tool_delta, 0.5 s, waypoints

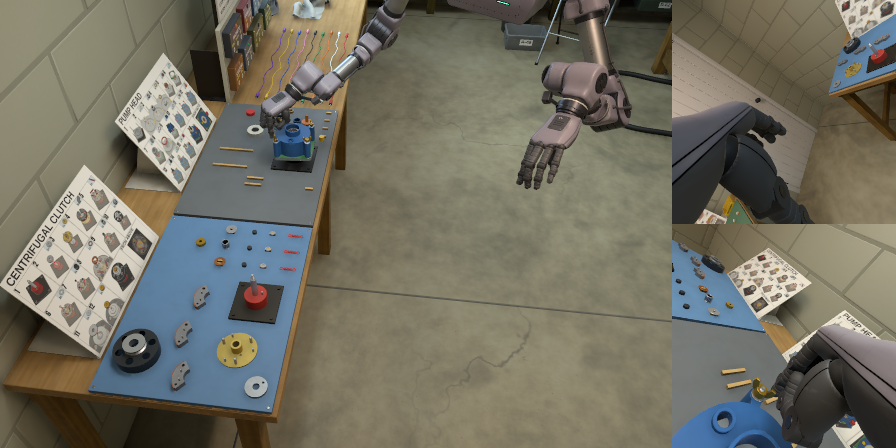R -210 1085 1517, -25 96 -16, -80 -29 -52, 0, tips 21 44 81, 20 48 125, 5 43 74, -11 40 66, -27 38 60. L 451 805 972, 0 94 -33, 77 21 61, 96, tips 15 12 123, 26 -105 124, 5 -106 125, -16 -106 122, -40 -102 103. Base. Camera 1213, 0 70 71, 100 0 0

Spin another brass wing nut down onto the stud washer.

R529489499500500500500t500500500i500499499m500500500r500500500l500500500 L500500500 B500500500
